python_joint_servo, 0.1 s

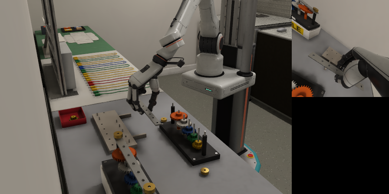R joints -22 21 103 -54 40 63, 680 181 907, 0 0 -100, 95 -31 0, 19, tips 22 44 176, 34 84 178, 9 84 177, -14 58 81, -31 59 73. Torso joints 459. Base. Camera 1369 1073 1452, -56 -72 -40, -78 63 -3
arm.servo_j([-0.392, 0.365, 1.800, -0.950, 0.691, 1.104])
arm.gripper.move(0.019)
arm.move_thumb(0.022, 0.044, 0.176)
arm.move_index(0.034, 0.084, 0.178)
arm.move_middle(0.009, 0.084, 0.177)
arm.move_ring(-0.014, 0.058, 0.081)
arm.move_little(-0.031, 0.059, 0.073)
torso.move(0.459)
base.move(0.000, 0.000, 0.000)

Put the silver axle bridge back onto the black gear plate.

arm.servo_j([-0.474, 0.345, 1.758, -0.939, 0.802, 1.076])
arm.gripper.move(0.005)
arm.move_thumb(0.023, 0.057, 0.172)
arm.move_index(0.032, 0.078, 0.176)
arm.move_middle(0.009, 0.078, 0.175)
arm.move_ring(-0.014, 0.060, 0.080)
arm.move_little(-0.031, 0.059, 0.072)
